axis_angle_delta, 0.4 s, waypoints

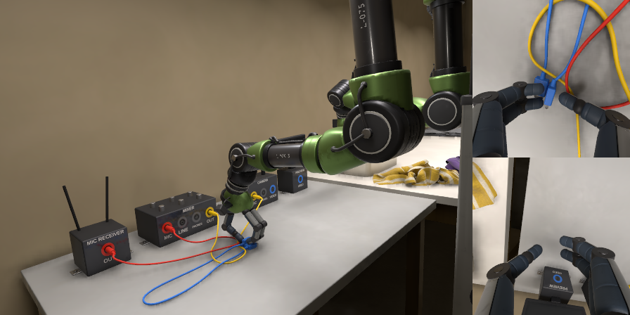R 400 -330 152, 0 0 -100, -34 94 0, 27, tips 0 -23 146, 12 21 146, -12 21 146. L 384 218 8, -20 -4 -98, 96 16 -21, 20, tips 0 19 130, 12 -18 130, -12 -18 130. Base. Camera -209 768 385, 73 -66 -18, -68 -73 -7

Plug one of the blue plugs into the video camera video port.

right position: 0.0 0.0 0.0; gripper: 2.7; thumb: 0.0 0.0 0.0; index: 0.0 0.0 0.0; middle: 0.0 0.0 0.0
left position: 0.0 0.0 -0.1; rotation: 0.86 -0.49 -0.13 0.1; gripper: 1.0; thumb: 0.0 -0.5 0.0; index: 0.0 0.4 0.1; middle: 0.0 0.5 0.0
base: 0.0 0.0 0.0
